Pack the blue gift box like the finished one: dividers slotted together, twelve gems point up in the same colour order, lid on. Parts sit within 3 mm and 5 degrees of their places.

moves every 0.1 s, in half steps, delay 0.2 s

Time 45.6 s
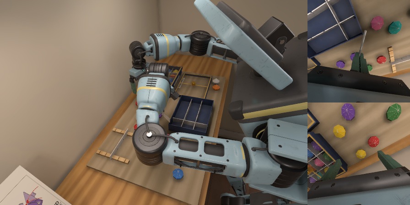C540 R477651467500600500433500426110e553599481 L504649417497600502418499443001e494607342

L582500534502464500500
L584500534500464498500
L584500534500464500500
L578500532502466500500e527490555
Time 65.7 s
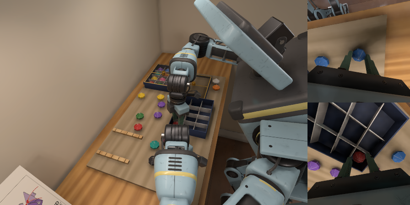C540 R519661408500600500539500408042e551601478 L511664346500600500429500429038e510616270

R496472510 L520440539500492500500
R491482528500502500500 L531442559500490500500
R485492553500504500500 L540458572500488500500
R477500571500506500500 L544474580500486500500
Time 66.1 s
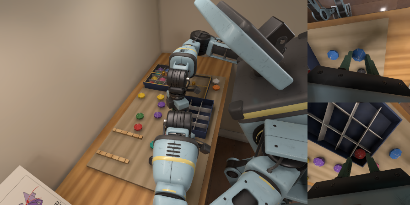C540 R518655410500600500539500408042e551598478 L515653353500600500433500426038e505612276

R474502579500508500500e530500545 L546488584500484498500e459478612
R472504583500508500500e532500542 L546500584500484498500e470480614
R472504583500508500500e530506541 L548504582500484500500
R472506581500508500500e528508535 L546506584500484500500
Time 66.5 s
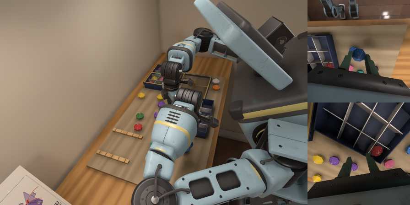C540 R512655428500600500534500406042e559598489 L526648373500600500442500418038e493606305

R474506581500508500500e526504531 L546506586500486500500
R474506581500508500500 L546508584500486500500
R474504581500508500500 L546508584502484500500
R476504573500508500500 L542506578502486500500
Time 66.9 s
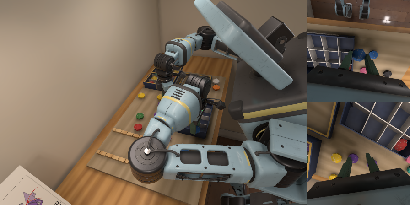C540 R507656444500600500528500404042e563599495 L535649390500600499451499413038e491604324

R479504561502506502500 L537506568502488500500
R484504547502504502500 L529504551500490500500
R489502529 L520502533500494500500
R495500514500502500500 L509502518
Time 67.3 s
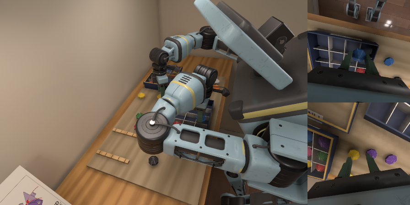C540 R502657460500600500523500403042e568601500 L544651407500600499461499408038e496604348

hold
R500500500 L500500500
hold
hold
hold
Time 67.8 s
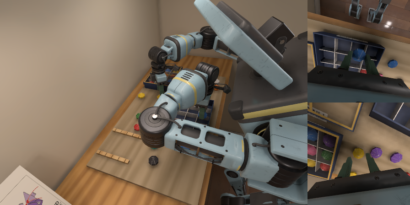C540 R501657462500600500522500403042e568602500 L546651409500600500462500408038e496604351

R500510500500498500507 L502510500
R498520500 L504522500
R498530500 L504530502
R498534500500498500500 L502530502
R498530500 L502524500
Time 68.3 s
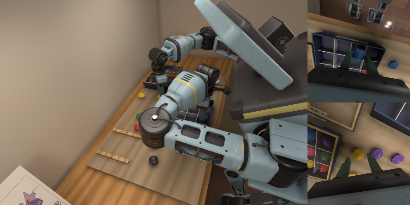C540 R501659462500600500523500403049e568603500 L546654409500600500462500408038e496605351

R498520502 L502514498
R500510500 L500506500
L500502500
R500500500
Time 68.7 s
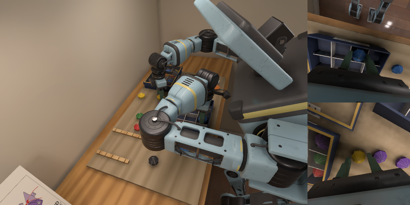C540 R500665462500600500524500403049e567606500 L546659410500600500462500408038e496608352

hold
R500500500500500500487 L500500500500498500511
hold
hold
hold
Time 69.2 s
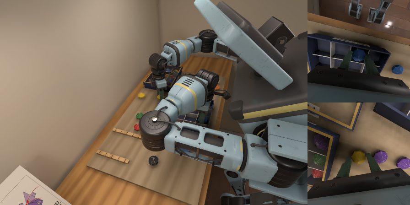C540 R500666462500600500524500403040e567606500 L546659410500600500462500407046e496608351

L500498500
L500484500
L498470500
L490470496500502500500
R500496500 L477476489500504500500e493482476
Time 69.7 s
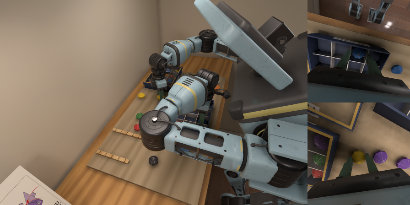C540 R500666462500600500524500403038e567606500 L547658410500600500463500407049e496607351

R502482498 L455488476500508500500
R506462490500504500500 L434496465500512500500
R515446469500512500500 L422502460500514500500
R524438449500520500500e498462494 L418504460500516500500
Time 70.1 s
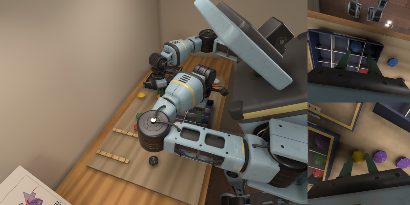C540 R501664462500600500524500403038e567605500 L541652407500600500459500409049e495604346

R533450434500528500500e493460486 L418506458500516500500
R538470426500534498500 L418506458500514500500
R540488422500534498500 L416506460500514500500
R540498420500534500500 L416506460500514500500
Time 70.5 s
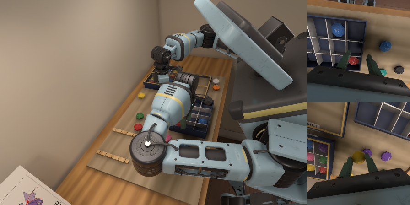C540 R505652452499600500509500400038e567598498 L523653398500600500449500414049e491607328

R540506420498534500500 L418506460500514502500
R540508422498534500500 L422506460500514502500
R537508430498530498500 L430506465500514500500
R529508442500526498500 L440504471500512500500e506496464
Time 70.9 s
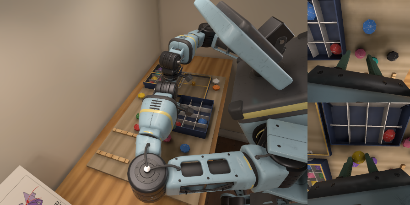C540 R514651434500600500483500401038e563595494 L505654388500600500440500420049e491610313

R520506461500518500500 L459502480
R513504475500510500500 L475502487500504502500
R507502490498506500500
L498500500
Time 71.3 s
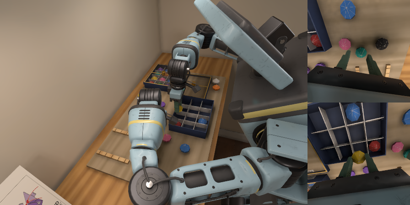C540 R521653422500600500465500406038e559594488 L492655382501600500434501425049e493610305

R500500500
hold
hold
hold
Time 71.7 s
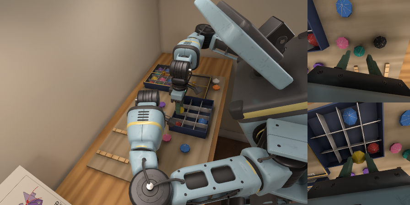C540 R522653420500600500462500407038e559594488 L491655381500600500433500426049e493610304

R500510500 L498508500
R502522500 L498518500
R502530500 L496530500500498500500
R500530500e496508496 L496536500
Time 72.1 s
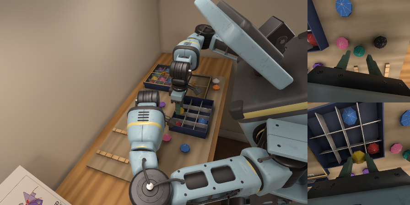C540 R522655420500600500462500407038e558596488 L490657381500600500433500426049e493611304

R500524500 L498530500500498500500
R500514500 L500520500
R500506500
R500502500
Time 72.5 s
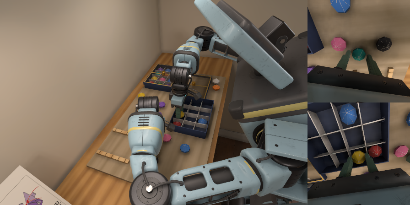C540 R522660420500600500462500407038e558597488 L490663381500600500434500425049e493613304

hold
hold
R500500500500502500511 L500500500500500500488
hold
hold
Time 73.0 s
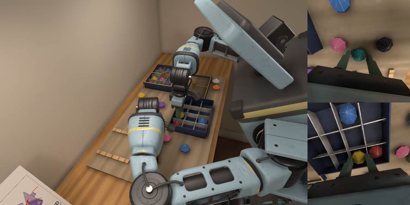C540 R522661420500600500462500407038e558598488 L490664381500600500434500425049e493614304

hold
R500496500
R500484500
R498468500
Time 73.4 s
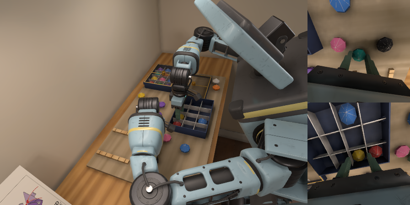C540 R522661420500600500462500408049e558598488 L490664381500600500434500425038e493614304

R494452506
R487446517502502500500 L500498500
R470456534500506500500 L502482504
R454474550500508498500 L504462510500498500500
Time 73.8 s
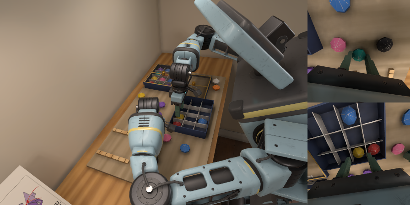C540 R521652421500600500461500408049e559593488 L490664381500600500434500425038e493614304

R445488563500510500500 L517446529500494500500
R441498565500510500500e508500510 L534440548500490500500
R441502567500510500500 L545448564500488500500e491470571
R441502567500512502500 L552466574498486500500e496470582
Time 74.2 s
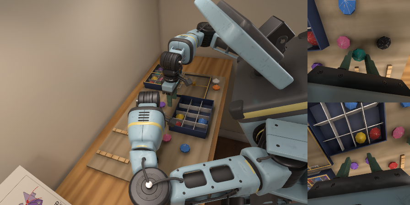C540 R511647432500600500455500411049e561593491 L493654386500600500436500423038e492609311

R441504567502512502500 L556484577500486500500
R439504567502510500500 L558498581500486498500
R441512565500510500500 L558508579500484498500
R439508565500512502500 L558506581500484500500
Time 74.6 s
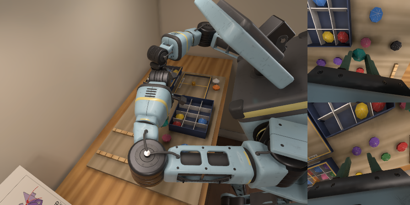C540 R498648447500600500448500415049e561594491 L505648402500600500445500417038e492605330

R441506565500512500500 L558508579500486500500e520492589
R443504561502510500500 L556508577502486500500
R451506552502508502500 L549508570502486500500
R460504544500506502500 L541506560502488500500
